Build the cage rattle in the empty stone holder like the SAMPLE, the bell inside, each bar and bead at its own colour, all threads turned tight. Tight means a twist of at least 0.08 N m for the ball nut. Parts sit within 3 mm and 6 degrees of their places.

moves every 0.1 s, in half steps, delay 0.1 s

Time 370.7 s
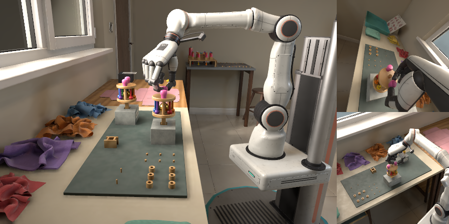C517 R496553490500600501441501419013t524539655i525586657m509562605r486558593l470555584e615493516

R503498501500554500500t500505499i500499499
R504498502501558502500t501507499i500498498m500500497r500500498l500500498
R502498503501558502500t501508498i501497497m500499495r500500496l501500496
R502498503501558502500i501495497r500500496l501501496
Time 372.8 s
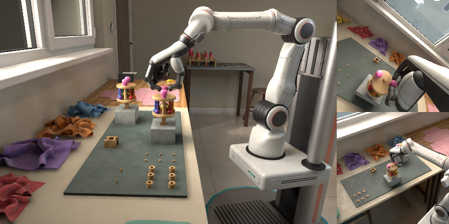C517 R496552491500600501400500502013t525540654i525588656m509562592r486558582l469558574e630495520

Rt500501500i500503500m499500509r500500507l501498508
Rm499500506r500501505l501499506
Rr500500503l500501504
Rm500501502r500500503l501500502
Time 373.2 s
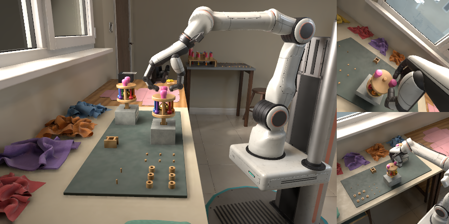C517 R496552491500600501400500502019t524538654i524595656m509561603r486557591l470555582e630495520

Rl501500502
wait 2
R500498500
Rt500502500i500498500
Rt500504500i500495500
Rt500504500
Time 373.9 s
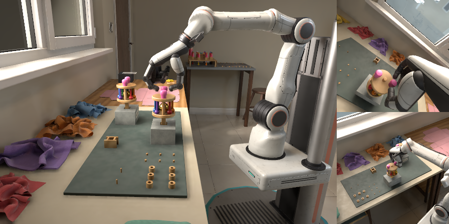C517 R496552491500600501400500502018t524539654i525595656m509562605r486557593l470556585e630495520

Rt500503500i500495500
Rt500502500i500495500
Rt500502500i500495500
Rt500503500i501495500
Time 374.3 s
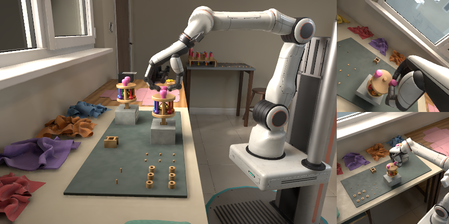C517 R496552491500600501400500502011t524543655i525589657m509562605r486557593l470556585e630494520

Rt500499499i500499499
Rt501503498i501496498m500500498r500500498l500500498
Rt501506497i501493496m500500495r500500496l500500496
R501498502500504500500t501508497i501492496r500500496l501500496
R501498502500516500500t500509497i501492497m500500495r500500496l501501496
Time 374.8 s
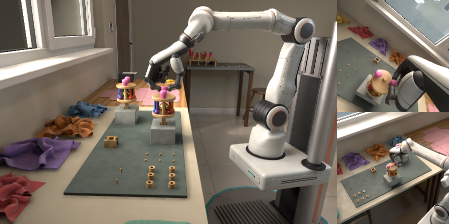C517 R496552491500600501400500502008t525544654i525586656m509562603r486557591l470556583e630495520

R501498502500528500500m500500496r500500496l501501496
R500498500500536500500m500500496r500501496
R500498500502538499500t502509497m500500496r500501496l500501497
R501498502502538499500m500500496r500501496l500501497
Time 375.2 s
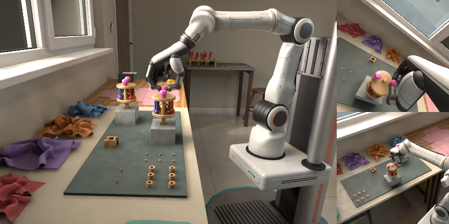C517 R497552491500600500402500520008t523545654i525585656m509562597r486557586l470557578e628494521

R501498502503536501500m500500496r500501496l500501497
R501498502502536499500t503507498i501494498m500501496l500501497
R501498502500538500500m500501497r499502498
R504500502500538500500i501493497m500502498l500501499
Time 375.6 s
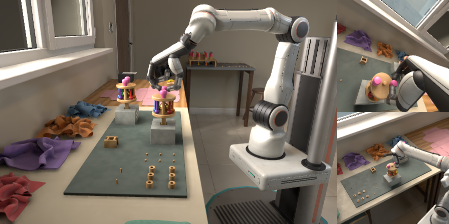C517 R497552490500600501411499547007t523545654i525585656m509563591r486558581l469558574e623493520

R503500501502534499500t503509497m500501499r499502499l500501499
R502500499501520497500r500502499
R501500502501508497500
Rt502506497i501494497
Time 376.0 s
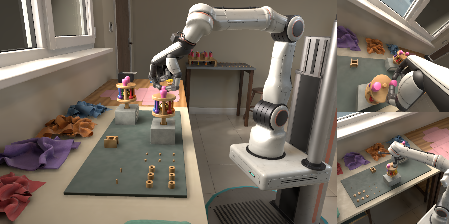C517 R497552490500600501424499566007t524546654i525585656m509564589r486561580l469560572e618493518

Rt502507497i501493497
Rt501506498i501494498
Rt500502499i500498499
Rt500499500i500501500
Rt500499500i500501500
Rt500498500i500502500
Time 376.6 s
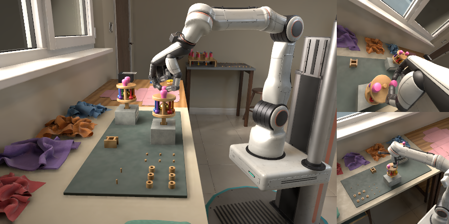C517 R497552490500600501425500566009t524544654i525586656m509564589r486561580l469560572e617493518

Rt500498500i500502500
Rt499494501i499507500m500499502r500499502l500499502
Rt500495500i499508500m500499508r500500505
Rt500497500i499505500m500497510r500499506l501497507
Rm500499510r500499504l501498504
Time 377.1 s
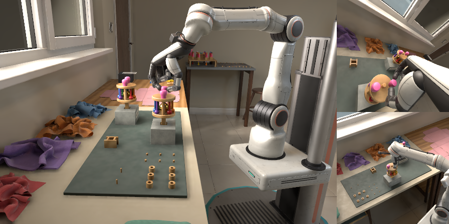C517 R497552491500600501425500566018t524539655i524593656m509563593r486561582l468559574e618493518

Rm500500507r500496506l501498507
Rm500501505r500498507l501499506
Rm500500503r500498505l501499505
Rr500500503
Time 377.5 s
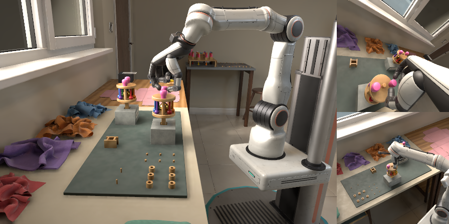C517 R497552491500600501425500566019t524538655i524595656m509562604r486557590l469556582e618493518

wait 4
R501498502
hold
hold
hold
R501480502
R501458502
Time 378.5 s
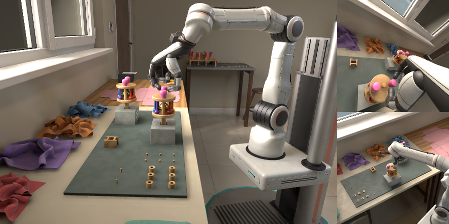C517 R497552491500600501425500566019t524538655i524595656m509562605r486557593l470555584e618493518

R507440503
R519436504t500497500i500503500
R543432510t498492503i498508503
R562436514t495488512i497513513
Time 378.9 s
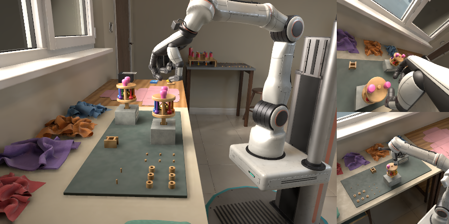C517 R499541491500600501425499566020t524538655i524596657m509562605r486557593l470555584e618493519

R567442513t498487519i498512519
R561450512t500490515
R548462511i500502505
R534472508
